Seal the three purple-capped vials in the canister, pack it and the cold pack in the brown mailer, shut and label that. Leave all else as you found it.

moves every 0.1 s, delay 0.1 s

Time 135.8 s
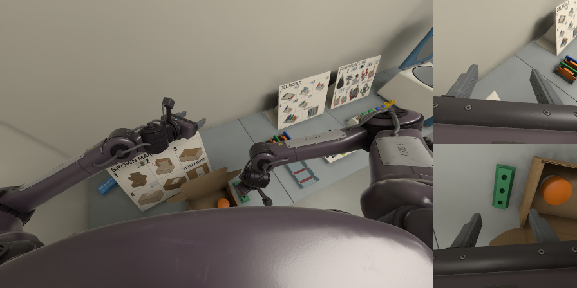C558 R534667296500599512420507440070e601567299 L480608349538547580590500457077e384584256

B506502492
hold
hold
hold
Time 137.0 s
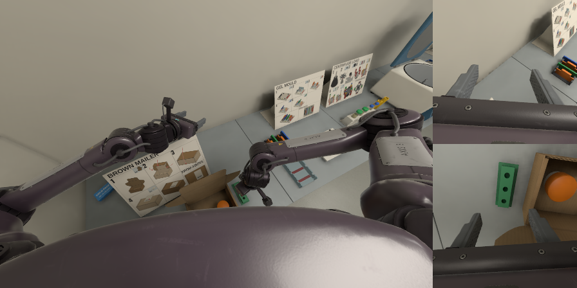C558 R534667297500599512420507440070e600567301 L477609350537548579590500457077e382583257

L459518498494501504500
L450522498493501505500
L446523496492501506500
L445522495491501506500
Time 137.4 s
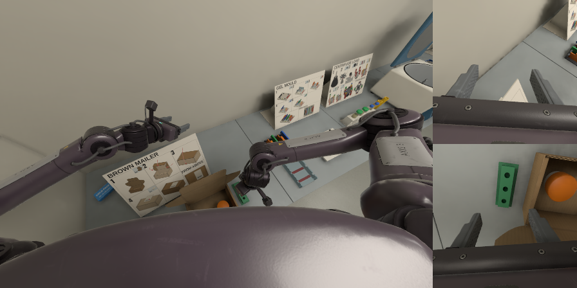C558 R534667297500599512420507440070e601567301 L457618349535559573590502456077e375573247

L446521493491501506500
L446521492491501507500
L446520491490502507500
L446520489490502506500
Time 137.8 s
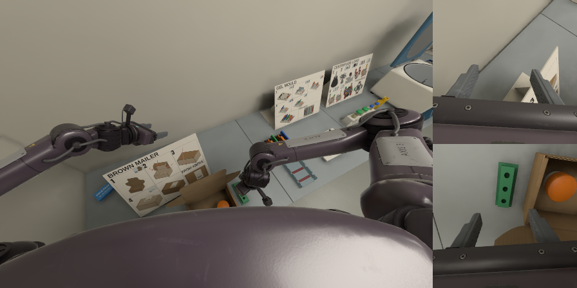C558 R534667297500599512420507440070e601567301 L432628346530572562588504453077e372563240

L446520487490501506500
L447521484490501507500
L448521483490502507500
L449522481490502507500
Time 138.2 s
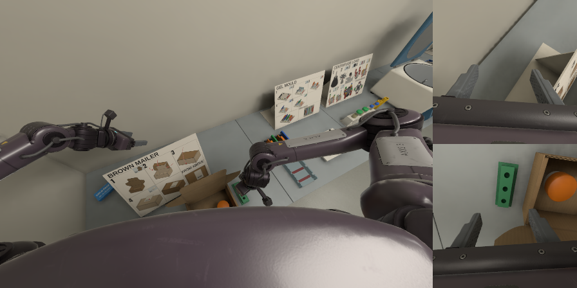C558 R534667297500599512420507440070e601567301 L408637340524583550587505450077e371558236

L450524479490502506500
L451526477489502506500
L453528476489502507500
L456530475490502507500
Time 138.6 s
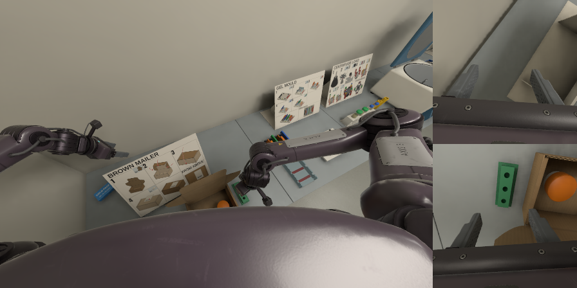C558 R534667297500599512420507440070e601567301 L386649331517592535585505447077e371558236

L459532474490502506500
L461533473490502506500
L463536472490502506500
L465538472491502505500
